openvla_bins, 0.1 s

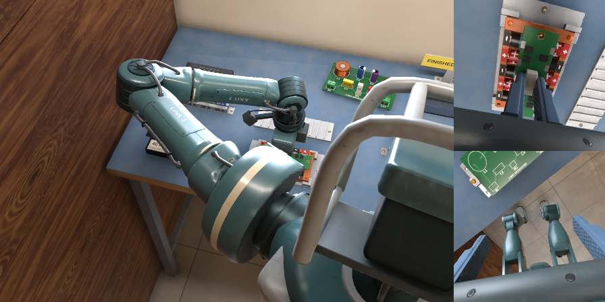R 432 82 835, 4 57 82, 76 52 -39, 110. L 138 6 1121, 4 57 82, 29 -79 53, 13. Base. Camera 1827, -4 -57 -82

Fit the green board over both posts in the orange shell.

128 128 128 128 128 128 255 128 129 129 128 128 128 17 128 128 128
